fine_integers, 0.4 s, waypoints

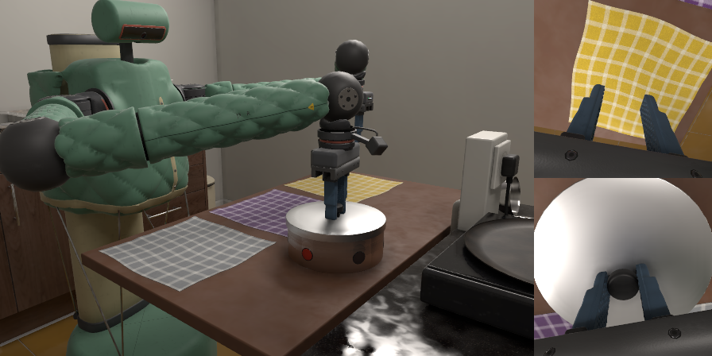R 859 -222 866, 0 0 -100, 0 -100 0, 29. L 720 170 931, 0 0 -100, -99 14 0, 40. Base. Camera 1189 -959 1146, -53 81 -26, 84 54 -2
85939,-22229,86633,31399,-7,51,2865,71958,17022,93140,20546,-23734,-8,3972,0,0,0

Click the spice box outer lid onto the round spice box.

85951,-22233,86309,31422,133,-69,0,71977,17067,93119,20658,-23621,-88,3972,-2,1,0
